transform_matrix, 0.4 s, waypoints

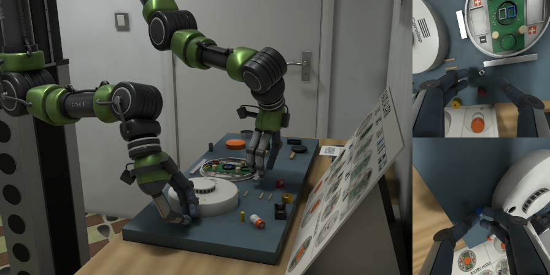R 492 -305 49, 39 33 -86, -1 94 35, 1, tips 0 -11 145, 12 11 147, -12 4 145. L 590 -62 72, -12 -9 -99, 26 96 -12, 47, tips 0 33 146, 12 -30 147, -12 -31 147. Base. Camera 798 -1022 431, -33 90 -28, 94 33 -3
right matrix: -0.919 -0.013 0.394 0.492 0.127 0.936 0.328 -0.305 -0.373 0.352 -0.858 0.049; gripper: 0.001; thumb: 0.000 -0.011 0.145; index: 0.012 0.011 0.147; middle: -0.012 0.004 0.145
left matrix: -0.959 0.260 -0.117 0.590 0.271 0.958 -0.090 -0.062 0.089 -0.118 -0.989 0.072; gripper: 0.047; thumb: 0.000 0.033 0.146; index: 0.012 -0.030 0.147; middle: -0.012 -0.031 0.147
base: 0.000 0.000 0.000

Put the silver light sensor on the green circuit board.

right matrix: -0.919 -0.014 0.393 0.492 0.126 0.936 0.328 -0.304 -0.373 0.351 -0.859 0.048; gripper: 0.000; thumb: 0.000 -0.006 0.144; index: 0.012 0.002 0.143
left matrix: -0.958 0.260 -0.118 0.590 0.271 0.959 -0.089 -0.062 0.090 -0.118 -0.989 0.067; gripper: 0.026; thumb: 0.000 0.021 0.144; index: 0.012 -0.020 0.146; middle: -0.012 -0.019 0.146
